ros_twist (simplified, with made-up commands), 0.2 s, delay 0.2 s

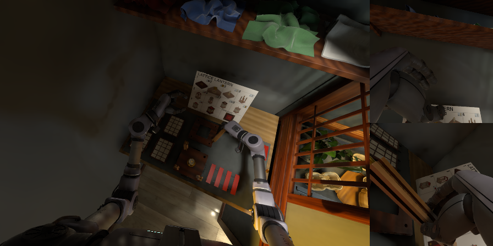R 511 -213 155, 30 11 -95, 62 74 28, 15, tips 14 30 124, 22 60 125, 5 60 125, -12 42 56, -27 39 52. L 509 52 437, 35 -83 -44, -81 -3 -59, 38, tips 15 -21 124, 23 -73 125, 5 -74 126, -11 -40 66, -27 -38 59. Base. Camera 215 7 949, 36 5 -93, 13 -99 0

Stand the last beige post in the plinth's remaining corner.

right_twist: {linear: {x: 0.074, y: 0.191, z: 0.208}, angular: {x: 0.72, y: -0.05, z: -0.53}}
right_gripper: {position: 0.000}
right_thumb: {thumb_x: 0.000, thumb_y: 0.000, thumb_z: 0.000}
right_index: {index_x: 0.000, index_y: 0.000, index_z: 0.000}
right_middle: {middle_x: 0.000, middle_y: 0.000, middle_z: 0.000}
right_ring: {ring_x: 0.000, ring_y: 0.000, ring_z: 0.000}
right_little: {little_x: 0.000, little_y: 0.000, little_z: 0.000}
left_twist: {linear: {x: 0.000, y: 0.000, z: 0.000}, angular: {x: 0.00, y: 0.00, z: 0.00}}
left_gripper: {position: 0.038}
left_thumb: {thumb_x: 0.000, thumb_y: 0.000, thumb_z: 0.000}
left_index: {index_x: 0.000, index_y: 0.000, index_z: 0.000}
left_middle: {middle_x: 0.000, middle_y: 0.000, middle_z: 0.000}
left_ring: {ring_x: 0.000, ring_y: 0.000, ring_z: 0.000}
left_little: {little_x: 0.000, little_y: 0.000, little_z: 0.000}
cmd_vel: {linear: {x: 0.000, y: 0.000}, angular: {z: 0.00}}
